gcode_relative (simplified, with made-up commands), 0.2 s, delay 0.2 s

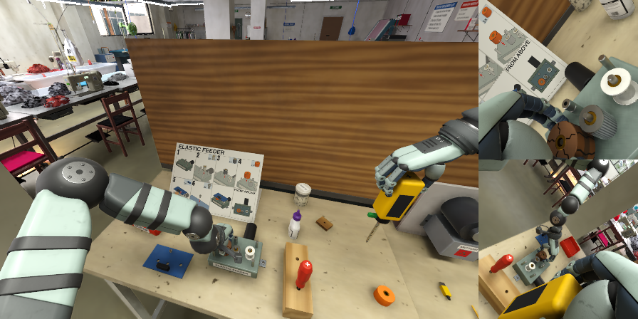R 473 -253 404, 0 0 -100, -4 100 0, 35, tips 13 10 104, 18 58 106, 3 59 105, -10 59 102. L 492 121 78, -1 0 -100, -100 10 1, 37, tips 13 -14 104, 20 -63 105, 5 -65 105, -8 -34 49. Base. Camera 144 14 672, 81 14 -57, 17 -99 0

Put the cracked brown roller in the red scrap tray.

T1 G91 G1 X0.0 Y0.0 Z0.0 A0.0 B0.0 C0.0 S20.9
T2 G91 G1 X4.7 Y13.4 Z23.1 A0.0 B0.0 C0.0 S22.0
